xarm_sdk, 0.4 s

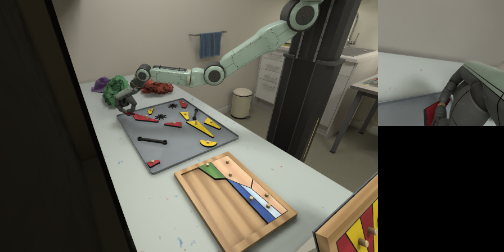R 737 -468 59, 3 -3 -100, 71 -71 4, 0, tips 22 42 128, 25 67 131, 8 54 75, -13 52 67. Base. Camera 940 547 566, -44 -73 -53, -85 52 -2
arm.set_servo_cartesian([737.1, -467.5, 59.0, 177.9, 0.0, 45.1])
arm.set_gripper_position(0)
arm.move_thumb(22.4, 41.8, 128.2)
arm.move_index(24.6, 67.2, 130.6)
arm.move_middle(8.2, 54.3, 75.4)
arm.move_ring(-13.3, 52.2, 67.1)
base.move(0.0, 0.0, 0.0)

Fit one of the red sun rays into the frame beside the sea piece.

arm.set_servo_cartesian([718.9, -387.6, 69.0, 177.6, -0.4, 64.3])
arm.set_gripper_position(3)
arm.move_thumb(23.9, 49.7, 125.0)
arm.move_index(25.9, 59.6, 126.7)
arm.move_middle(8.3, 53.5, 76.0)
arm.move_ring(-13.3, 52.3, 67.2)
base.move(0.1, 0.0, 0.0)
